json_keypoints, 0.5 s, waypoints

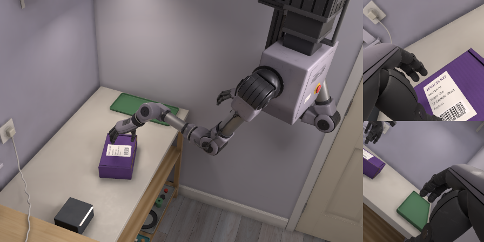R 337 -162 203, 46 25 -85, 73 43 53, 72, tips 15 3 125, 24 90 126, 5 91 126, -15 91 122, -37 90 109. L 585 324 158, 6 5 -100, -80 -59 -8, 70, tips 15 -5 124, 24 -89 125, 5 -89 126, -15 -90 121, -37 -88 109. Base. Camera -377 1254 1380, 44 -63 -64, -79 -61 7
{"right": {"points": [281.8, -192.6, 304.7, 303.1, -182.1, 178.4, 370.8, -142.1, 227.0], "thumb": [14.9, 2.9, 124.6], "index": [24.4, 90.2, 125.6], "middle": [5.0, 90.6, 125.7], "ring": [-14.7, 90.5, 121.7], "little": [-37.1, 90.2, 108.7]}, "left": {"points": [577.5, 318.6, 277.3, 549.1, 297.7, 154.2, 621.0, 350.9, 161.2], "thumb": [15.0, -4.7, 124.2], "index": [24.4, -89.5, 125.5], "middle": [5.0, -89.4, 125.5], "ring": [-14.6, -89.9, 121.4], "little": [-36.6, -87.8, 109.3]}, "base": [0.0, 0.0, 0.000]}

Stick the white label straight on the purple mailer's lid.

{"right": {"points": [281.9, -192.5, 304.7, 303.4, -182.1, 178.4, 371.0, -142.0, 227.0], "thumb": [14.8, 3.0, 124.6], "index": [24.7, 89.8, 125.9], "middle": [5.0, 90.9, 125.5], "ring": [-14.9, 90.0, 121.7], "little": [-37.6, 90.6, 108.5]}, "left": {"points": [526.9, 289.3, 361.9, 487.6, 260.5, 237.9, 580.5, 329.2, 246.5], "thumb": [14.9, 11.9, 123.3], "index": [26.1, -104.9, 124.6], "middle": [5.0, -106.7, 125.6], "ring": [-16.3, -106.0, 121.5], "little": [-39.9, -101.6, 103.3]}}
